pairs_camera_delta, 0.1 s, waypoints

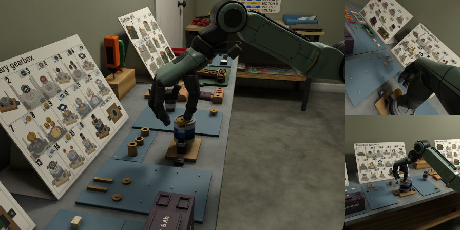R 7 3 779, 1 91 42, -99 6 -12, 34, tips 10 26 148, 31 79 150, 8 78 150, -13 48 80. Camera 437, 0 -91 -42

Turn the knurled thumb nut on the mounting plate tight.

position x=+11 y=+9 z=-19 rotation rx=-0.7 ry=-0.3 rz=+0.8 grip=-9 thumb thumb_x=+9 thumb_y=+8 thumb_z=+0 index index_x=+0 index_y=-1 index_z=+0 middle middle_x=+0 middle_y=+0 middle_z=+0 ring ring_x=+0 ring_y=+0 ring_z=+0
